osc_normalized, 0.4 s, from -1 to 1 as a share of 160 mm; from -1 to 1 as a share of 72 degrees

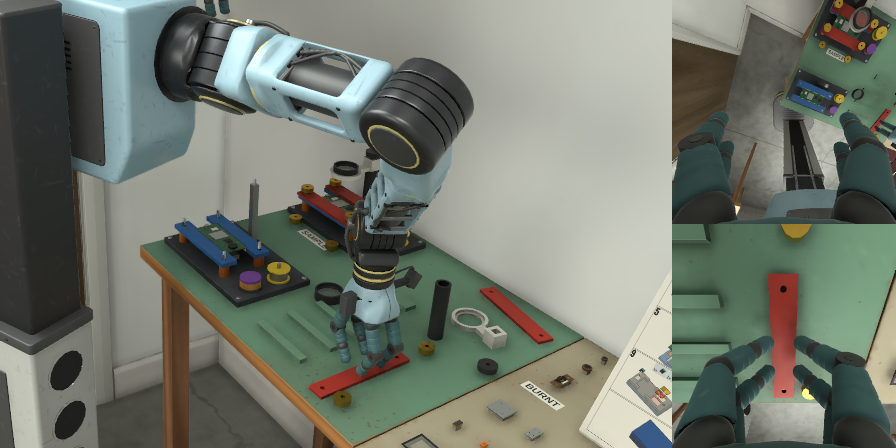R 190 -399 33, 0 0 -100, -37 -93 0, 19, tips 19 -18 131, 19 18 131, -19 18 131, -19 -18 131. L 397 106 438, 0 0 -100, 0 -100 0, 112, tips 19 66 131, 19 -66 131, -19 -66 131, -19 66 131. Base. Camera -737 -825 759, 79 42 -45, 50 -86 8

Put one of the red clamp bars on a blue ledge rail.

[-0.003, 0.007, -0.078, -0.002, -0.005, -0.006, 0.65, 0.000, 0.000, 0.000, 0.000, 0.000, 0.000, 0.000, 0.000, 0.000, 0.000, 0.000, 0.000, 0.000, 0.000, 0.000, 0.000, 0.000, 0.000, -1.00, 0.000, 0.000, 0.000, 0.000, 0.000, 0.000, 0.000, 0.000, 0.000, 0.000, 0.000, 0.000, 0.000, 0.000, 0.000]
